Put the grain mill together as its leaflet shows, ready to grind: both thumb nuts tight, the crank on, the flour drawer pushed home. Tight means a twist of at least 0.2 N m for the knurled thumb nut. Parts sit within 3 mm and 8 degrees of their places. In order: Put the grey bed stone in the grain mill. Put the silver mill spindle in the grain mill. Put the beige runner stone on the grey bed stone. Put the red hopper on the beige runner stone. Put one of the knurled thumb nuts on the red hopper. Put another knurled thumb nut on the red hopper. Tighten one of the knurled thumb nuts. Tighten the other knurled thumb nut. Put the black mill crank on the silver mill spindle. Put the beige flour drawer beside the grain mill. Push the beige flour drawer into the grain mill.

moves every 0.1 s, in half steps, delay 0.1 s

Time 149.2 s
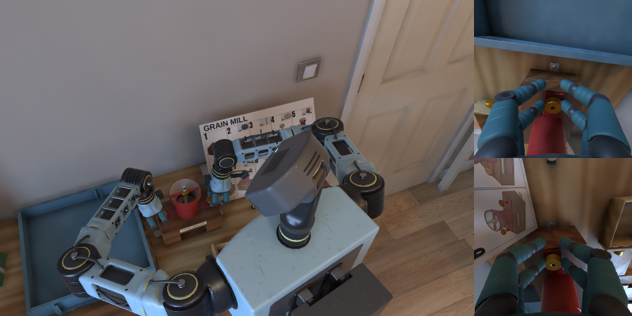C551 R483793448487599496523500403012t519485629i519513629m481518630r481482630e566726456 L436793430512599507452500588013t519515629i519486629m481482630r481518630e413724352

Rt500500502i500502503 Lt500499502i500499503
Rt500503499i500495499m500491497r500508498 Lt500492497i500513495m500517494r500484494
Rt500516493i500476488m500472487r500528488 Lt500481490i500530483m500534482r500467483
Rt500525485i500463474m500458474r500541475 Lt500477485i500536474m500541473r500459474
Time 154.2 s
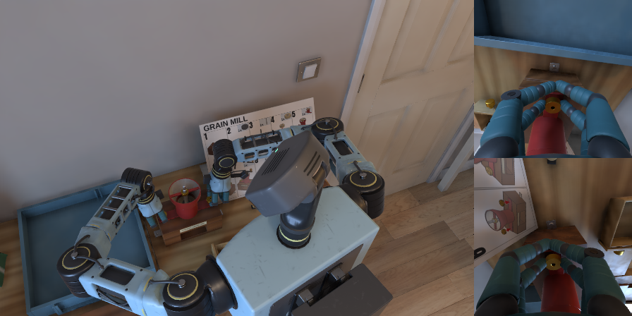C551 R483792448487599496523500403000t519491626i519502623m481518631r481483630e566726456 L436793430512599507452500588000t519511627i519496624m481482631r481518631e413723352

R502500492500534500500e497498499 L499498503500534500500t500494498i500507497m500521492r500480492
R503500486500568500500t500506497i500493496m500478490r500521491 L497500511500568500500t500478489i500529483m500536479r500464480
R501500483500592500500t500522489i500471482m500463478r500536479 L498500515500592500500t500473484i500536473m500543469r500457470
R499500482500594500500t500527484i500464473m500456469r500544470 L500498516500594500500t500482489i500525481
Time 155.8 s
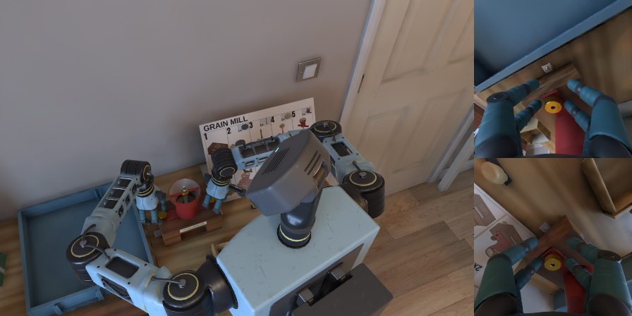C551 R483792445487599505462500408042t519470631i519529630m481527631r481473631e565728455 L436793433514599498513500599040t519529632i519472631m481474631r481526631e416723359

Li500501500
Ri500498500 Lt500499500
Rt500501500 Lt500499500
Rt500501500 Li500501500
Lt500499500i500501500
Rt500501500
Rt500501500i500499501 Li500501500
hold
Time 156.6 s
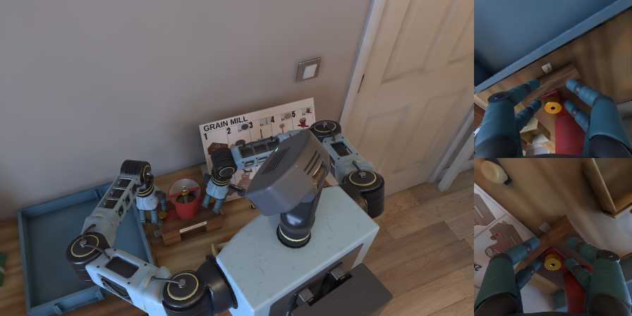C551 R483793445487599505462500407037t519473631i519527631m481526631r481474631e565728455 L436793433514599498513500599037t519527631i519473631m481474631r481526631e416723359

hold
R501498502500482500500t500503500i500497500m500497500r500503500 L502498496500484500500t500497499i500503499m500504499r500496499
R501498506500460500500t500509498i500487497m500487497r500513497 L505498492500466500500t500492498i500510498m500511498r500489498
R501498509500438500500t500503499i500494498m500496499r500505499 L505498488500444500500t500496499i500504499m500504499r500496499
R500498512500424500500t500499501i500501501m500502501r500498501 L506500487500432500500t500501501i500499501m500498501r500502501
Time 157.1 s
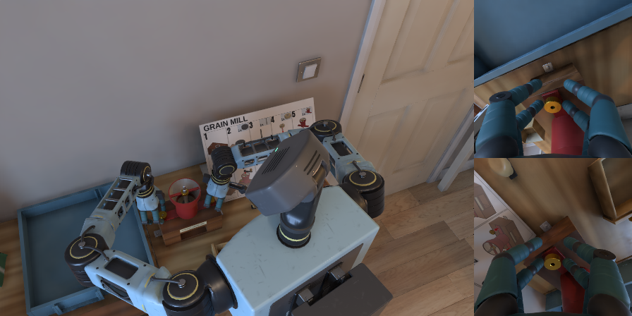C551 R483792446487599503476500403026t519479630i519521630m481520630r481480630e565727455 L436793432514599500500500600027t519522630i519478630m481479630r481521630e416723358

R498498513500416500500t500496501i500505501r500495501 L505500485500424500500
R497498514500412500500 L507498484500420500500
R497500514500412500500e488486503 L506498487500420500500t500501500
R498500513501414502500i500501500 L508498486500422500500
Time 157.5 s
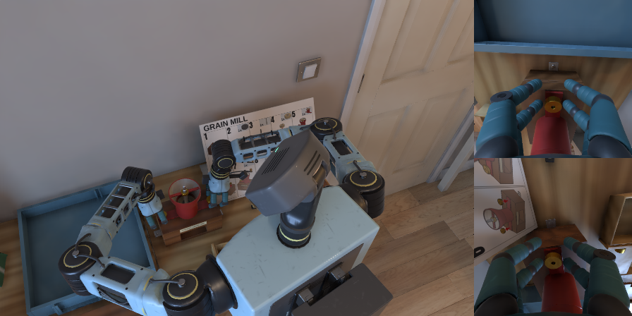C551 R482792448487599496528499404031t519476631i519524631m481524631r481476631e565726456 L437793430512599506454500589032t519524631i519476631m481476631r481524631e414724353

R500498512501424502500 L507500489500432500500
R501498509500438500500t500506500i500495500m500494500r500505500 L506500490500444500500t500493500i500506500m500506500r500494500
R500498504500462500500t500504500i500496500m500495499r500504500 L503498493500466500500t500495499i500505499m500505499r500495499
R501498502500482500500t500513496i500481494m500480493r500519494 L502498496t500487496i500520493m500521493r500480493
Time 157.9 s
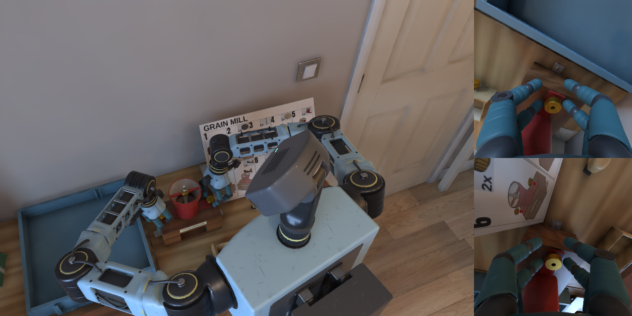C551 R482792450490599490567499426028t519478631i519522631m481523631r481477631e563724456 L437793428508599511423500564027t519521631i519478631m481478631r481522631e412724350

Rt500505500i500496500m500495500r500504500 Lt500495500i500505500m500505500r500495500
Rt500503501i500497501m500502501r500498501 Li500502501m500499500r500502501
R502498499t500500502i500501503m500502501 Lt500499502i500498503
Rt500504498i500493498m500489496r500510497 Lt500492497i500512495m500517494r500484494
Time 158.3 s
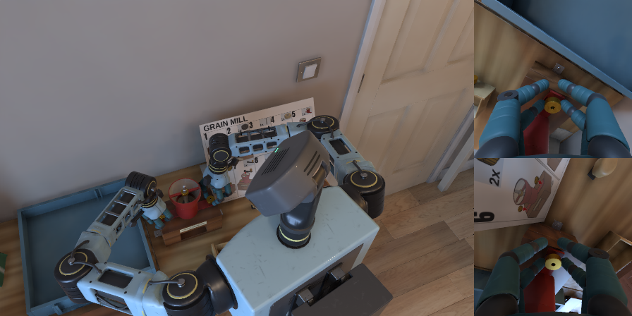C551 R482792450490599490570500429014t519485631i519515630m481520631r481480631e563724456 L437793428508599511421500561013t519515631i519486630m481480631r481520631e412724349

Rt500518491i500474486m500469485r500530486 Lt500481490i500529483m500534483r500467483
Rt500527484i500462473m500457472r500542473 Lt500476484i500537473m500543472r500458472
Rt500523486i500467474m500456469r500543470 Lt500483489i500526481m500539475r500461475
Rt500515492i500477484m500462477r500537478 Lt500490494i500517489m500533482r500468482
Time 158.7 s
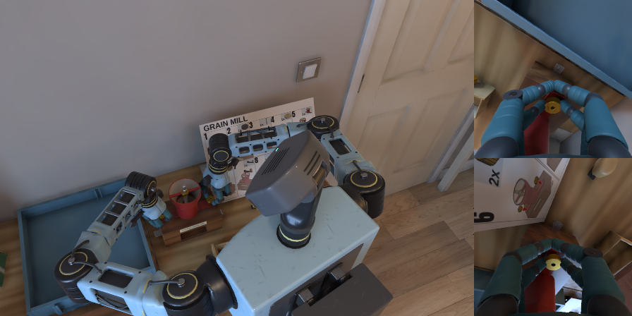C551 R482792450491599490570500429000t519493627i519503626m481518631r481483630e563724456 L437793428508599511421500561000t519507627i519497626m481483630r481517630e412724349

Rt500509496i500486491m500470485r500529485 Lt500496498i500508495m500524489r500476489
Rt500502499i500494496m500478491r500521491 Lt500502500i500499499m500515494r500485494
Rt500496501i500504501m500488496r500511496 Lt500508502i500490503m500506498r500495498
Rt500491503i500511503m500495499r500504499 Lt500509503i500488504m500503499r500497499
Lt500502501i500497501m500511496r500489496
Rt500501500i500500499m500487496r500512496 Lt500487494i500519490m500529486r500472486
Rt500515493i500479489m500470485r500529486 Lt500475485i500534475m500542472r500459472
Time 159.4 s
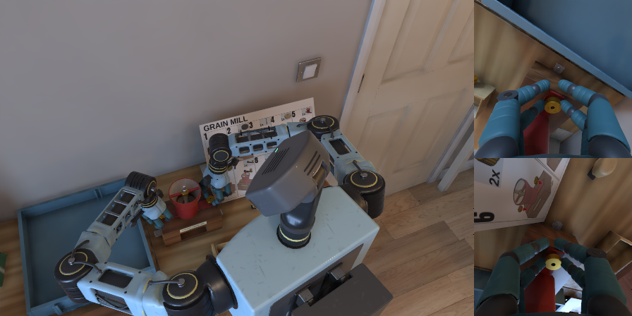C551 R482792450490599490570500429009t519486630i519511628m481519631r481482631e563724456 L437793428508599511421500561011t519515629i519488628m481481631r481518631e412724349

Rt500526485i500465475m500457471r500542472 Lt500478487i500531477m500543471r500458471
Rt500522486i500469477m500456468r500543469 Lt500485491i500522484m500540474r500461474
Rt500514492i500480486m500462476r500537477 Lt500491495i500514491m500533481r500468482
Rt500508496i500488493m500469484r500529485 Lt500497499i500506497m500525489r500476489
Rt500502499i500497498m500478490r500521491 Lt500503501i500497501m500516494r500485494
Rt500496502i500506503m500487496r500512496 Lt500509504i500488505m500506499r500495499
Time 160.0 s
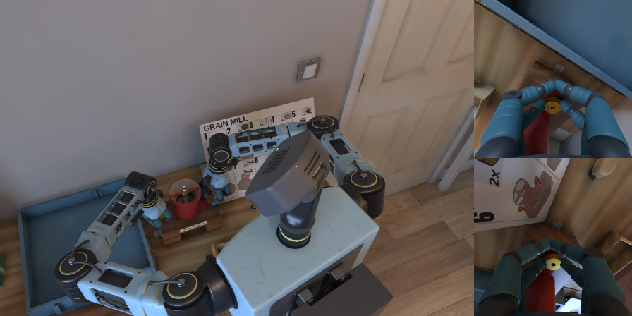C551 R482792450490599490570500429000t519492627i519503625m481518631r481483631e563724456 L437793428508599511421500561000t519509626i519497624m481482631r481517630e412724349

Rt500491504i500513505m500495499r500504499 Lt500510504i500486505m500503499r500497499
Rt500492503 Lt500502501i500496502m500512496r500489496
Rt500506497i500492496m500478491r500521491 Lt500486493i500519489m500529485r500471486
Rt500521488i500471481m500462477r500537478 Lt500474484i500535475m500542471r500458472
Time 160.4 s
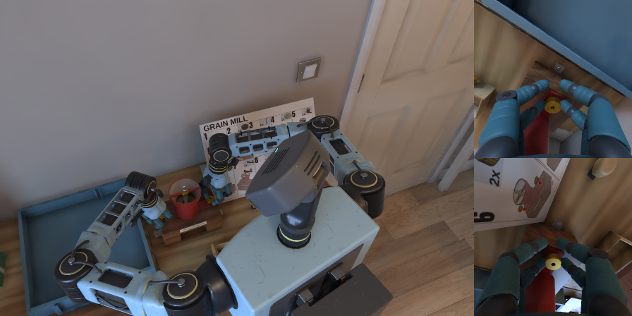C551 R482792450490599490570500429012t519485630i519513629m481519632r481482631e563724456 L437793428508599511421500561011t519515629i519488628m481482631r481518631e412724349

Rt500526484i500464473m500455468r500544469 Lt500477486i500531476m500543469r500458470
Rt500518488i500474479r500543469 Lt500485492i500521485m500540474r500461474
Rt500512493i500481487m500462476r500537477 Lt500492496i500513492m500533482r500468482
Rt500506497i500489493m500469484r500529484 Lt500498499i500505497m500525488r500476488
Rt500501500i500498498m500478490r500521490 Lt500504502i500496502m500516494r500485494
Rt500494503i500507503m500487496r500512496 Lt500509504i500487505m500506498r500495498
Rt500490504i500514505m500495498r500504499 Lt500510504i500485506m500503499r500497499
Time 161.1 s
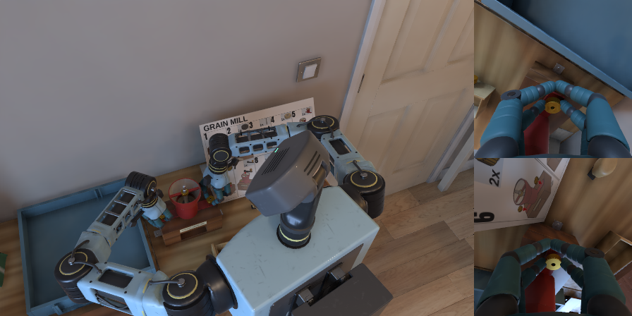C551 R482792450490599490570500429000t519492627i519504624m481518631r481483631e563724456 L437793428508599511421500561000t519510627i519496624m481482631r481518630e412724349

Ri500512505 Lt500502501i500496502m500511496r500489496
Rt500506497i500492496m500478490r500521491 Lt500486493i500519490m500529486r500472486
Rt500521488i500471482m500462478r500537478 Lt500473485i500535475m500542472r500459472
Rt500527484i500464473m500455469r500543469 Lt500477486i500532476m500543470r500458471
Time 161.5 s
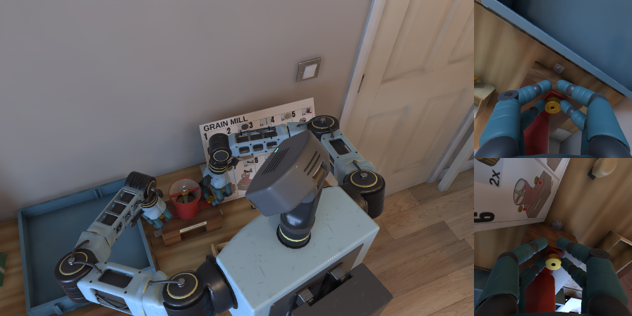C551 R482792450490599490570500429004t519488628i519509626m481518631r481483631e563724456 L437793428508599511421500561000t519509626i519496624m481482631r481517630e412724349

Rt500518489i500474480m500456469 Lt500486492i500521485m500540474r500461475
Rt500512494i500482488m500462477r500537477 Lt500492496i500512492m500533481r500468482
Rt500506497i500490494m500469484r500529484 Lt500498499i500504498m500525488r500476489
Rt500500501i500499499m500478490r500521490 Lt500504502i500496502m500516494r500485494
Rt500494503i500507504m500487496r500512496 Lt500510504i500487506m500506498r500495499
Rt500490504i500514506m500495499r500504499 Lt500510504i500485506m500503499r500497499
Lt500502501i500496502m500511496r500489496
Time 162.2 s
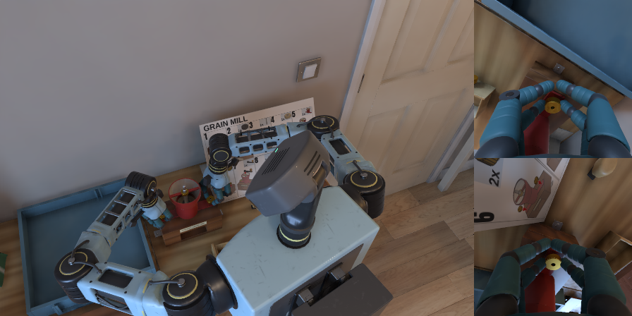C551 R482792450490599490570500429000t519489628i519506625m481518631r481482631e563724456 L437793428508599511421500561007t519514628i519491626m481482631r481518631e412724349

Rt500506497i500492496m500478490r500521491 Lt500485494i500519490m500529486r500472486
Rt500521488i500471481m500462477r500537478 Lt500473485i500535475m500542472r500459472
Rt500527484i500464473m500455468r500544469 Lt500477486i500532476m500543470r500458471
Rt500518489i500475480m500456469r500543469 Lt500486491i500521485m500540473r500461474
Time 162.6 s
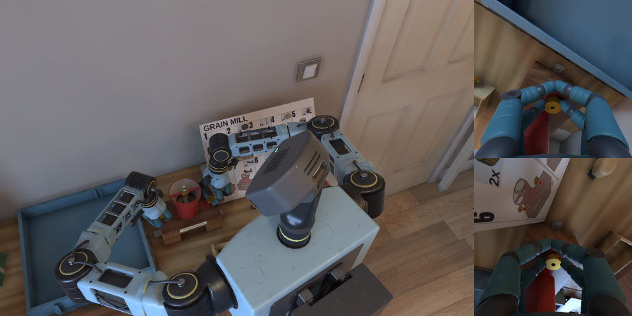C551 R482792450490599490570500429000t519492625i519503623m481518631r481483631e563724456 L437793428508599511421500561000t519507626i519498623m481483630r481517630e412724349

Rt500512494i500483488m500462476r500537477 Lt500492495i500512492m500533481r500468482
Rt500506497i500491494m500469484r500529484 Lt500498499i500504498m500525488r500476489
Rt500500501i500499499m500478490r500521490 Lt500504502i500496502m500516494r500485494
Rt500494503i500508504m500487496r500512496 Lt500509504i500487506m500506498r500495499
R502500499500506500500t500489505i500514506m500495499r500504499 L502498499500506500500t500510504i500485506m500503499r500497499
R506500494500534500500 L497500502500534500500t500502501i500496502m500511496r500489496
R509500488500568500500t500506497i500492496m500478490r500521491 L492500507500568500500t500486494i500519490m500529486r500471486
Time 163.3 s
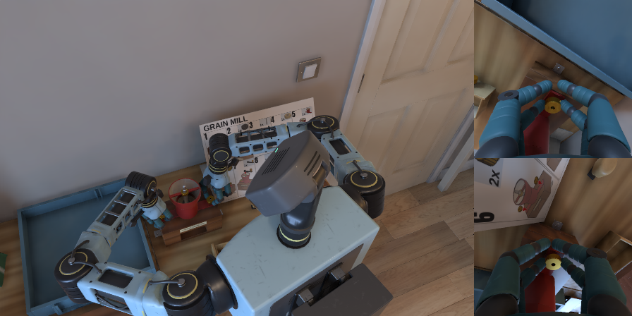C551 R482792450490599490569500428005t519487629i519508626m481519631r481482631e563724456 L437793428508599511421500562011t519516629i519489627m481481631r481518631e412724349

R509500483500592500500t500522488i500471482m500462477r500536478 L491500512500590500500t500473485i500535475m500542472r500458472
R509500483500594500500t500528483i500464473m500455468r500544469 L494498513500594500500t500477486i500531477m500543470r500458471
R507500489500566500500t500518489i500475481e505500501 L500498512502566499500t500485491i500520485m500540473r500461474
R510500497500534500500t500512493i500483488m500464477r500537476 Lt500491496i500512493m500531482r500469483
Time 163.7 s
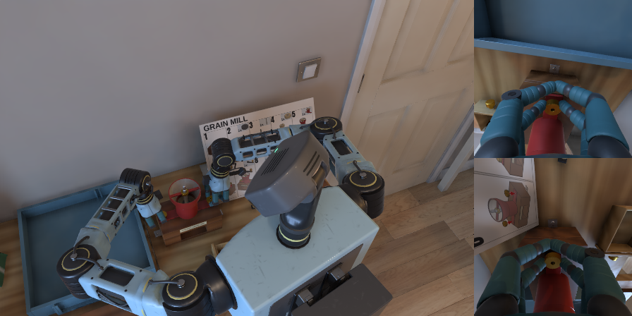C551 R482792448487599496529500404000t519493626i519502623m481516630r481483631e565726456 L435793429513599506458500591000t519507626i519498623m481484630r481516630e413724353

Rt500506497i500491495m500472485r500529484 L514496504501510502500t500498499i500504498m500523489r500478490
Rt500503499i500496498m500477489r500525488 Lt500501500i500499500m500518492r500483493
Rt500497501i500504501m500484493r500518492 Lt500506502i500493503m500512496r500489496
Rt500485504i500518506m500498498r500503498 Lt500515504i500481506m500500499r500501499
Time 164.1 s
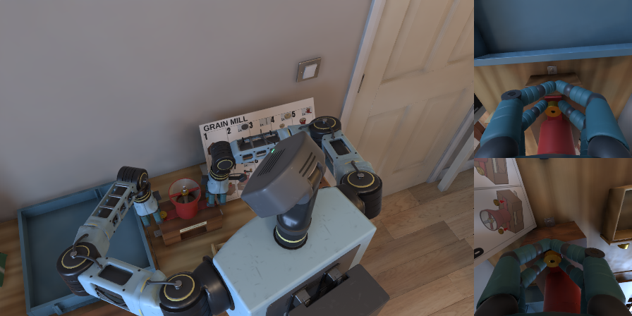C551 R482792447486599498515500401000t519492626i519502623m481516630r481483631e566725456 L434793430513599504471500596000t519509626i519497623m481484630r481516630e414724354

Rt500478505i500527507m500509500r500492500 Lt500520505i500474507m500491501r500509501
Ri500524506m500510500r500491500 Lm500490501r500510501
R510498501t500491502i500514503m500510501r500491500 Lt500507501i500488502m500490501r500509501
Rt500498500i500505501m500505500r500496500 Lt500501500i500496501m500495501r500505501
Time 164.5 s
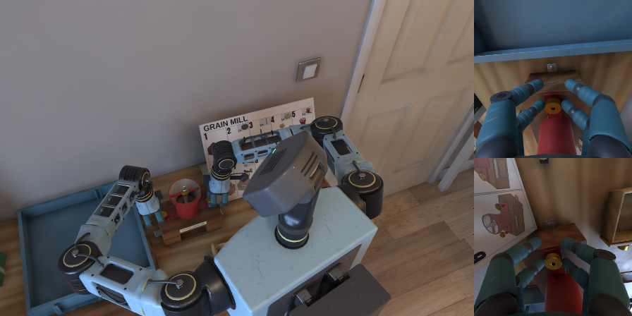C551 R483793448486599498514500401035t519472631i519524630m481522630r481478631e567725456 L436793431513599504472500596036t519528631i519475630m481478631r481523631e414724354

Rt500501500i500501501m500501501 Lt500499500m500499500r500501500
Rt500502500i500499500 Lt500499500i500501500
Rm500499500r500501500 Lt500499500
Rt500502500 Lt500499500
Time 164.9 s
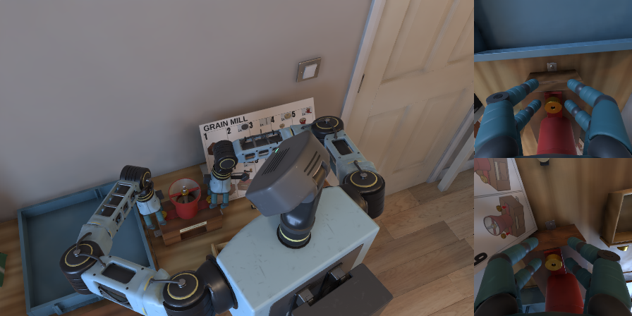C551 R483792448487599498514500401042t519471631i519529631m481527631r481473631e566725456 L436793430513599504472500596041t519528631i519471631m481473631r481527631e414724354

Ri500499500 Lt500499500i500501500
Ri500499500 Lt500499500i500501500
hold
R501500497i500499500 Lt500499500i500501501
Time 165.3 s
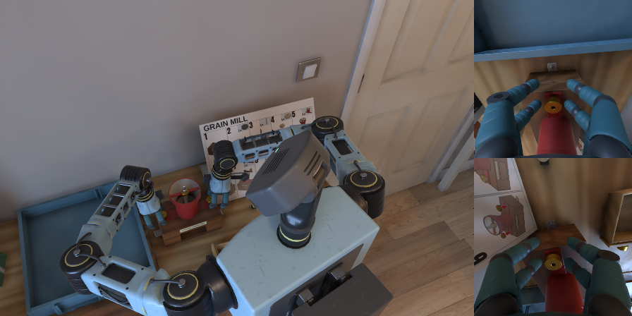C551 R483792448486599498515500401039t519473631i519528631m481526631r481474631e566725456 L436793430513599504472500596039t519527631i519473631m481474631r481526631e414724354

Rt500501500i500498500
Li500501500
hold
hold
R502482499 L502484499
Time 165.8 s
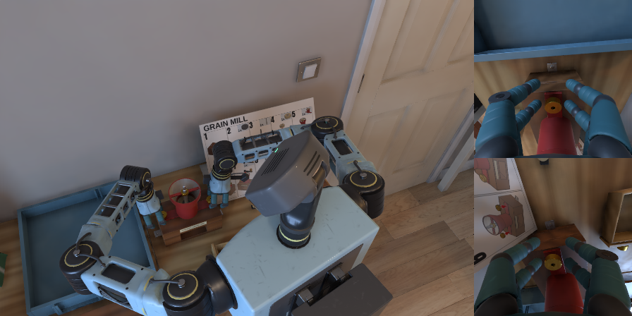C551 R483792448487599498515500401036t519474631i519526631m481526631r481474631e566725456 L436793430513599504472500596037t519527631i519474631m481474631r481526631e414724354

R504464500 L499468498
R519444505 L489450493
R534438510500504500500t500499500i500501500m500501500r500499500 L478440483
R540450509500524500500 L472438456499500503500e477466458
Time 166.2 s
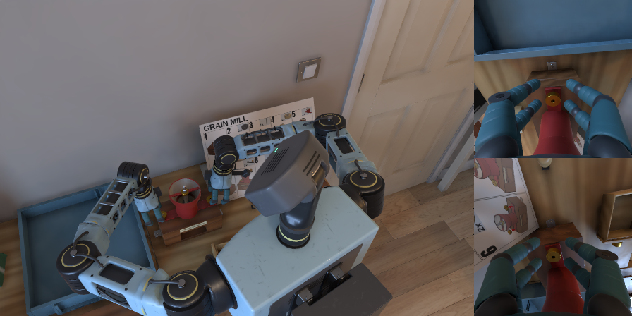C551 R485786448486599498514500401036t519474631i519526631m481526631r481474631e567723457 L434787430513599504472500596036t519527631i519474631m481474631r481526631e413722353

R539472507499548498500 L473442428498500504500
R537494504500568496500 L476452398497500507500
R533504501500576496500 L478460381495500508500
R532508499501580497500 L480464372496500509500
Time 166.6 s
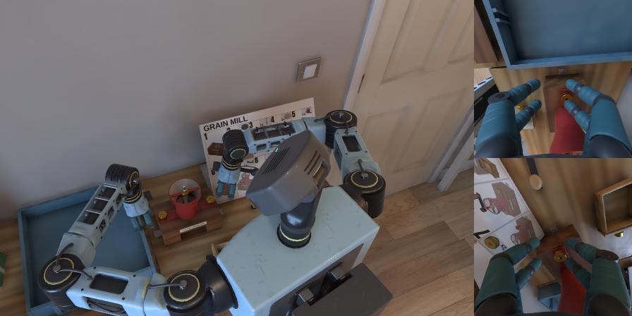C551 R492781450487599502484500401037t519473631i519527631m481527631r481473631e574720458 L429777417510599504471499596036t519527631i519474631m481474631r481526631e408716342

R533510501499580498500 L482466371495500508500
R536510502499582498500 L485466374495502508500
R537510504498582497500 L488468382493502509500
R536508502499582498500e515504498 L489472395
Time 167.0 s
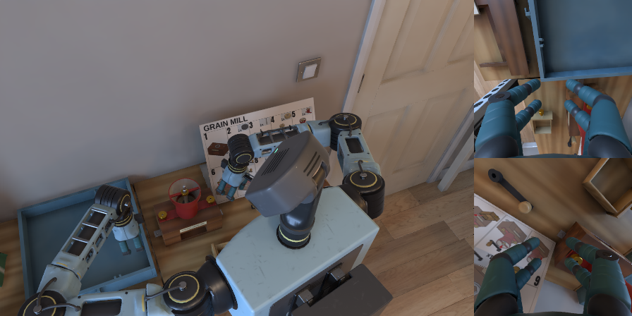C551 R498783450491599507438500422038t519473631i519527631m481527631r481473631e578722457 L425771394504600503472498596036t519527631i519474631m481474631r481526631e406712321

R536506502499580498500 L489476411494500506500
R536506502497580499500 L491482431
R534508503497580499500 L494486448
R534508503497580499500 L498492469497500502500
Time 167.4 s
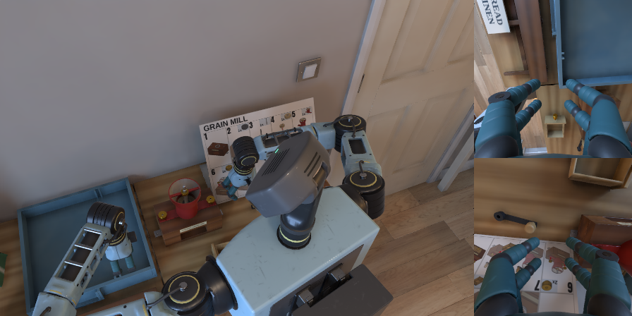C551 R504784450496599509408500461038t519473631i519527631m481527631r481473631e581723457 L423767379501600501472499596036t519527631i519474631m481474631r481526631e410708304

R534508503497580499500
R536508502497582499500
R537508504497582499500
R537508504498582501500e523500496
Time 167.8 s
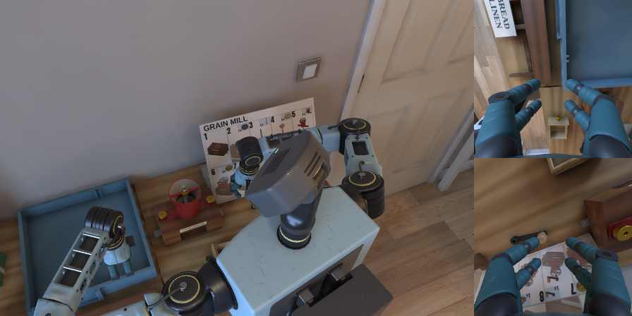C551 R510786451501600508401500511038t519473631i519527631m481527631r481473631e585726455 L422766377500600500472500596036t519527631i519474631m481474631r481526631e411707301

R536506502498580501500e523500496
R536508502498580501500
R536510502498580501500
R534510503498580501500
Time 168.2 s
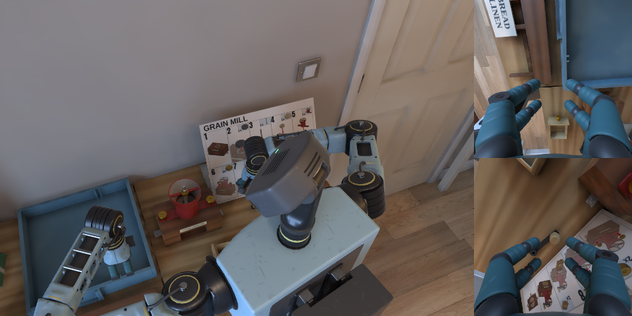C551 R516787452504600506419500558038t519473631i519527631m481527631r481473631e589726454 L422766377500600500472500596036t519527631i519474631m481474631r481526631e411707301

R534510503498580501500
R534510503499580503500
R534512503499582503500
R533514501499582503500
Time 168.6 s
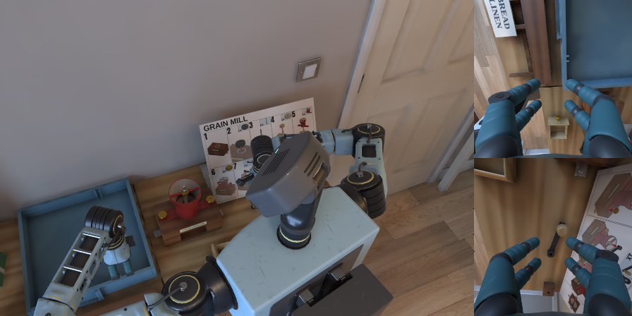C551 R522789452505600503457500590038t519473631i519527631m481527631r481473631e595727452 L422766377500600500472500596036t519527631i519474631m481474631r481526631e411707301

R534516503499580503500
R533516501501580502500e531496489
R533516501501580502500e531494489
R532516502501580502500e530496487
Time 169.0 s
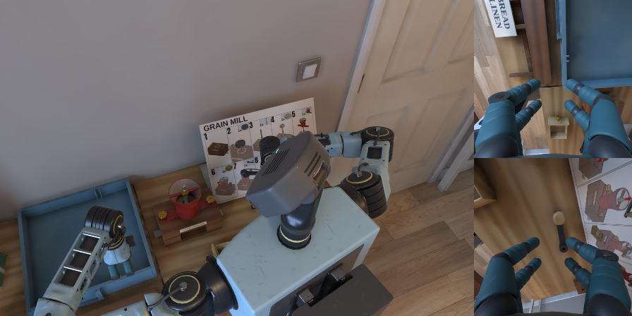C551 R528792453504600500507500600038t519473631i519527631m481527631r481473631e601728450 L422766377500600500472500596036t519527631i519474631m481474631r481526631e411707301

R532518502499580503500e529498485
R532520502501580502500e529498485
R531522500502582503500e527496486
R528522500504582502500
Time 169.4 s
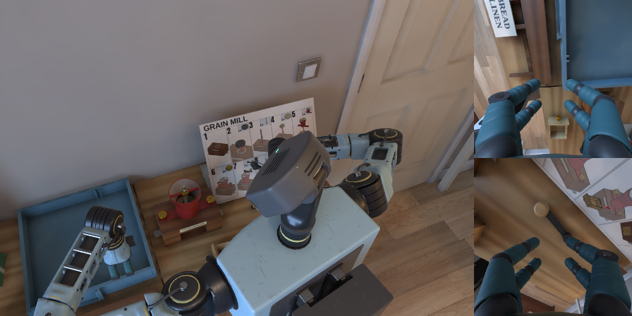C551 R533796453502600499554500584038t519473631i519527631m481527631r481473631e606727447 L422766377500600500472500596036t519527631i519474631m481474631r481526631e411707301

R526522501503580501500
R526522501503580501500
R526522501501578502500
R523520500501570502500
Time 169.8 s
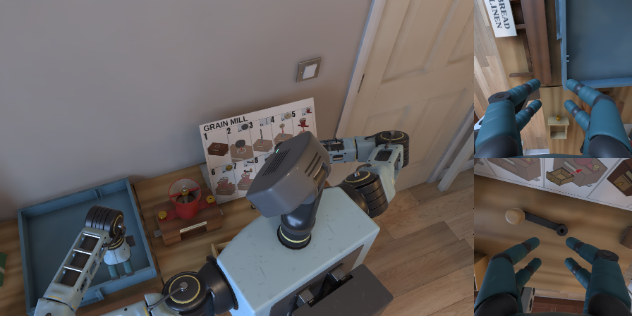C551 R538800453501600499588499547038t519473631i519527631m481527631r481473631e610727445 L422766377500600500472500596036t519527631i519474631m481474631r481526631e411707301

R519516500503556501500
R512510500503534501500
hold
R503500498500504500500
